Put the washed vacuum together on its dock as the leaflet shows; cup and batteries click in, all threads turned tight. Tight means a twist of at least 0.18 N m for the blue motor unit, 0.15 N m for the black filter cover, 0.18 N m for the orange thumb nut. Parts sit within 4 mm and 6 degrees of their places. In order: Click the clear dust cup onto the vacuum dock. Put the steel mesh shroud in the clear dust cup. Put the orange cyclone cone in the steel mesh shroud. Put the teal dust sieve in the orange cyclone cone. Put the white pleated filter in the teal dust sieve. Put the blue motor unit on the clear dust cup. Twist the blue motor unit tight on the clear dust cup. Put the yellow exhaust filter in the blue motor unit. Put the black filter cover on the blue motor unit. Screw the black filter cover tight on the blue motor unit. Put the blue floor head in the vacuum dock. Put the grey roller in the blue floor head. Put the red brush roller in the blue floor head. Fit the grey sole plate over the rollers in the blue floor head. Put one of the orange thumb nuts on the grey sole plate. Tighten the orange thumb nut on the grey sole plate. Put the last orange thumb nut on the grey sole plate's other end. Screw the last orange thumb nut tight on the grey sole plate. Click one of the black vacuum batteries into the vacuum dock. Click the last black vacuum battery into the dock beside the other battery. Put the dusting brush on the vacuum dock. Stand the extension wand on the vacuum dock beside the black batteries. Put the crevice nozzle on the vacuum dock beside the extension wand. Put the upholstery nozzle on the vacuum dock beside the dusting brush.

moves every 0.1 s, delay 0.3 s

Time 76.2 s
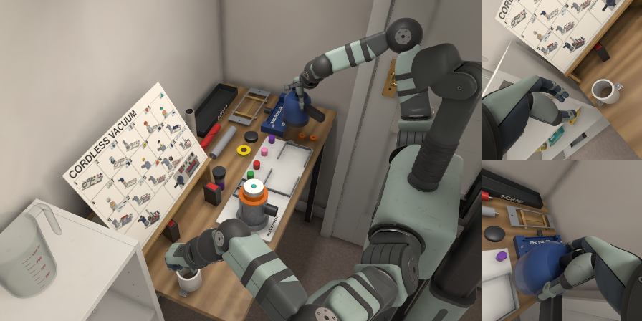C545 R550719543498600500486500599081t512487602i518591604m503589605r490584603e608634497 L465720379500600501591500458026t513480605i520442606m506442605r491466555e530665316

R490487478499482500500
R490487477500481500500e511499501
R490487477500481500500
R490488478499482500500
R490488478499482500500e508502505
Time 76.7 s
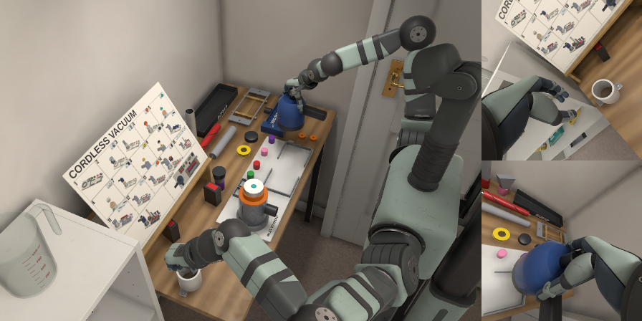C545 R543712530499600499450500587081t512487602i518591604m503589605r490585603e615631495 L465720379500600501591500458026t513480605i520442606m506442605r491466555e530665316

R490488477500482501500e508505510
R491488477500482501500e506506511
R491489477499482500500i498482504r501497500e504506509
R491489477499482500500e501505507
R491489476500481500500e500507510
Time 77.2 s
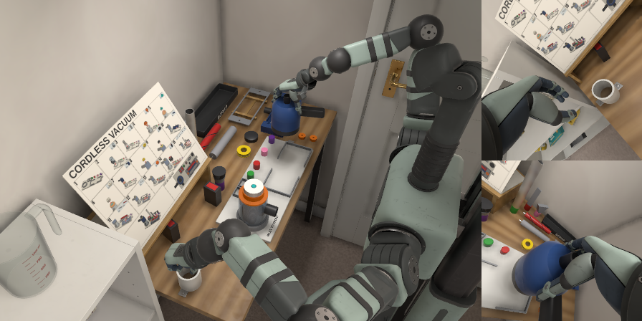C545 R536706517499600499423500564081t512487602i518591604m503589605r490585603e621632497 L465720379500600501591500458026t513480605i520442606m506442605r491466555e529665316

R491489475500481500500e497510514
R491490476500482500500e494512516
R490490476500482500500e492512515
R490490475499482500500e489512513
R490490474499482500500e489508507
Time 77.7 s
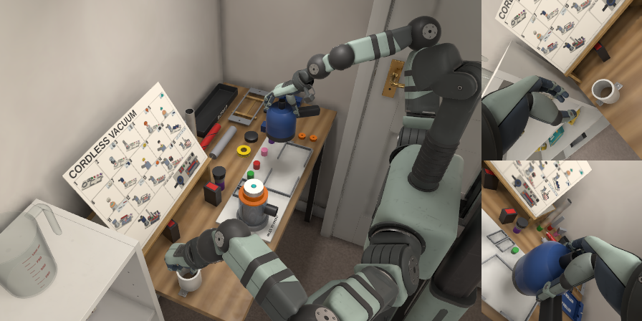C545 R531702504499600499406500534081t512487602i518591603m503589605r490584602e622636503 L465720379500600501591500459026t513480605i520442606m506442605r491466555e529665316

R491491473500481500500e488502501
R491491472500481500500
R490493472500482500500
R489494472500482500500
R489495471500482500500
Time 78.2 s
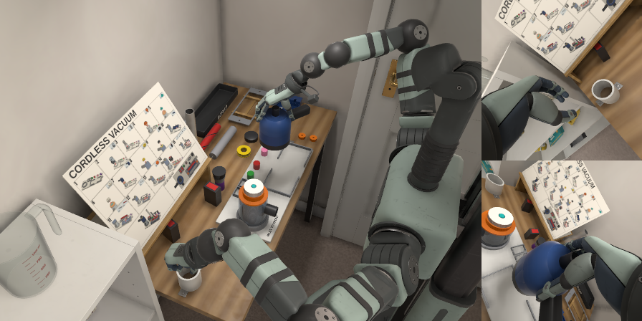C545 R525698490500600499400500499081t512487602i518591603m503589605r490584602e618640508 L465720379500600501591500459026t513480605i520442606m506442605r491466555e530665316

R488496470499482501500
R488498469499482500500
R488499468500482500500
R487501467500482500500
R486504465500482500500
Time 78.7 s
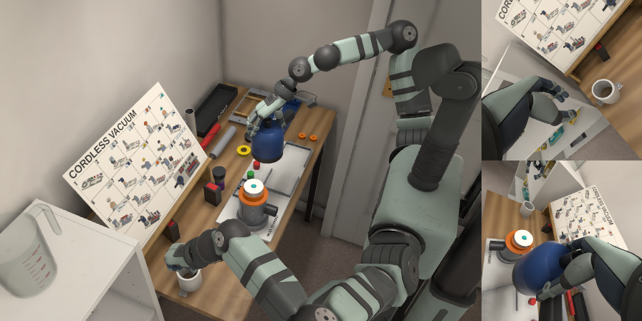C545 R518696474500600498406500465081t512487602i518591603m503589605r490584602e609639505 L465721379500600501591500459026t513480605i520442606m506442605r491466555e530665316

R486508465500482501500
R487511467499483501500
R491515477499488500500t501538503i498483504
R496518486500492500500
R499520494
